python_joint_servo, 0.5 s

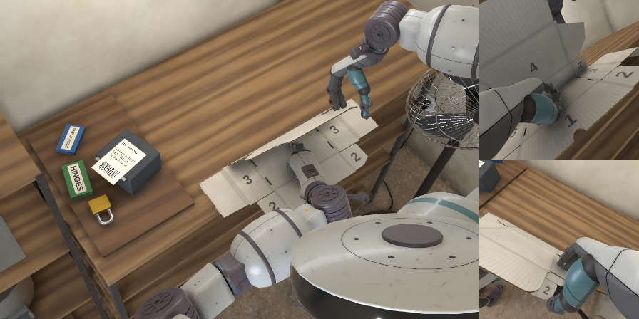R joints 31 94 -32 107 94 -68 24, 463 -560 1018, -50 19 -84, 85 -8 -53, 75, tips 21 10 153, 30 106 155, 6 106 154. L joints 55 -6 -93 93 -15 -81 80, 471 -400 844, 35 -13 -93, -87 33 -37, 0, tips 44 -96 117, 40 -137 149, 7 -50 80. Torso joints 540. Base. Camera 26 310 2158, 37 -40 -84, -68 -74 5
right.servo_j([0.549, 1.634, -0.566, 1.859, 1.637, -1.188, 0.417])
right.gripper.move(0.075)
right.move_thumb(0.021, 0.010, 0.153)
right.move_index(0.030, 0.106, 0.155)
right.move_middle(0.006, 0.106, 0.154)
left.servo_j([0.958, -0.100, -1.623, 1.621, -0.269, -1.420, 1.389])
left.gripper.move(0.000)
left.move_thumb(0.044, -0.096, 0.117)
left.move_index(0.040, -0.137, 0.149)
left.move_middle(0.007, -0.050, 0.080)
torso.move(0.540)
base.move(0.000, 0.000, 0.000)

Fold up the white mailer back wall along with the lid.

right.servo_j([0.788, 1.294, -0.460, 1.532, 1.425, -1.561, 0.267])
right.move_thumb(0.021, 0.011, 0.153)
left.servo_j([0.959, -0.103, -1.619, 1.612, -0.246, -1.424, 1.374])
left.move_thumb(0.044, -0.094, 0.119)
left.move_index(0.039, -0.127, 0.152)
